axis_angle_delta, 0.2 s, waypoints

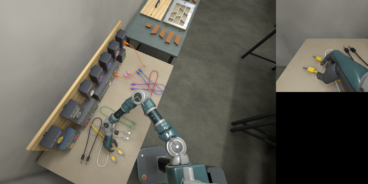R 407 -204 52, -47 41 -78, 66 75 0, 14, tips 15 26 124, 15 67 125, 7 44 74, -10 40 66, -22 39 60. Base. Camera 331 -169 1211, -11 -39 -91, -99 9 9

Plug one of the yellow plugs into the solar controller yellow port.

position: -0.3 0.2 -0.2; rotation: -0.04 -0.14 0.99 0.4; gripper: 1.3; thumb: 0.0 0.0 0.0; index: -0.1 0.1 0.1; middle: 0.0 0.0 0.0; ring: 0.0 0.0 0.0; little: 0.0 0.1 0.0
base: 0.0 0.0 0.0
